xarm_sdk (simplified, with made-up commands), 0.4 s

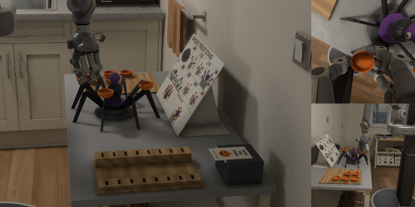R 405 59 136, 2 -4 -100, 49 -87 5, 49, tips 0 -38 175, 30 14 177, 0 35 178, -30 19 178. Base. Camera 263 -1825 781, 20 91 -37, 98 -21 3
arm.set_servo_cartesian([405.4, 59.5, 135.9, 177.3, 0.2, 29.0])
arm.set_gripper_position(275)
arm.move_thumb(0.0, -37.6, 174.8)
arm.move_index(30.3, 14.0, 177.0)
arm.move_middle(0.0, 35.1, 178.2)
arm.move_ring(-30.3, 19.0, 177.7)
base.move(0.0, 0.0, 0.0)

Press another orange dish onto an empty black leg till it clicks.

arm.set_servo_cartesian([405.8, 59.1, 135.6, 177.2, 0.3, 29.2])
arm.set_gripper_position(205)
arm.move_thumb(0.0, -38.6, 175.0)
arm.move_index(30.3, 15.1, 177.1)
arm.move_middle(0.0, 36.2, 178.4)
arm.move_ring(-30.3, 20.2, 177.9)
base.move(0.2, 0.0, 0.0)
